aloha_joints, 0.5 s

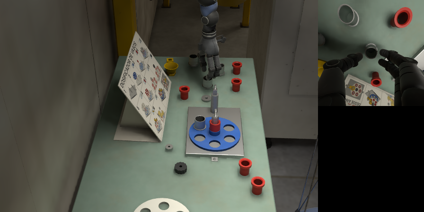R joints 100 65 -124 120 -66 -9 29, 574 -430 905, 0 0 -100, -39 92 0, 44, tips 0 -34 177, 15 33 178, -15 33 178. Torso joints 813. Base. Camera 762 1292 2009, 2 -80 -60, -100 0 -3
[1.739, 1.139, -2.162, 2.095, -1.156, -0.154, 0.499, 0.29, 0.000, -0.034, 0.177, 0.015, 0.033, 0.178, -0.015, 0.033, 0.178, 0.813, 0.000, 0.000, 0.000]

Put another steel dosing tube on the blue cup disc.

[1.705, 1.134, -2.165, 2.078, -1.128, -0.174, 0.484, 0.32, 0.000, -0.036, 0.177, 0.015, 0.035, 0.178, -0.015, 0.035, 0.178, 0.813, 0.000, 0.000, 0.000]
